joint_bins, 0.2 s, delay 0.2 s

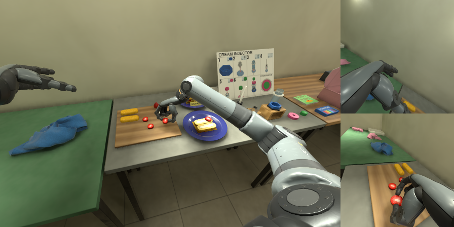R joints 36 57 -24 99 88 -73 4, 590 -206 55, -27 26 -92, 80 59 -7, 12, tips 18 26 108, 26 64 109, 6 43 74, -13 41 65. L joints 48 69 -12 121 -123 70 -75, 573 112 331, 49 -70 -52, -84 -55 -5, 96, tips 17 13 122, 29 -106 123, 6 -107 125, -18 -107 121. Torso joints 586. Base. Head -23 39. Camera 129 -34 502, 71 -31 -63, -40 -92 0

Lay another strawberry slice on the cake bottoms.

103 143 142 147 115 151 146 28 128 128 128 128 128 128 128 128 128 128 128 128 127 128 128 128 128 127 128 255 128 128 128 128 128 128 128 128 128 128 128 128 128 128 128 128 128 128
